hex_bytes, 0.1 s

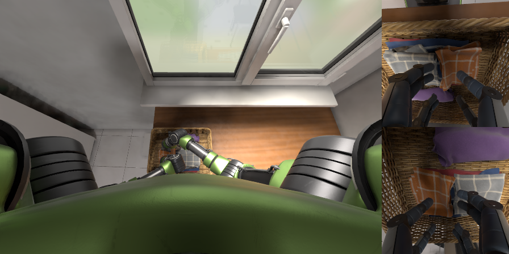R -126 957 207, 3 100 -7, 99 -3 11, 45, tips 0 -32 145, 12 30 146, -12 30 147. L -126 957 124, 6 99 12, -99 4 13, 42, tips 0 30 146, 12 -29 146, -12 -29 147. Base. Head 0 69. Camera 1072, 0 93 36, 100 0 0

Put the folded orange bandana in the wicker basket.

8027F67FF7E07FC8035B580079580080086A80080086A8018008037FA8207FC7FC61480086B800800791800800791800800800800800800
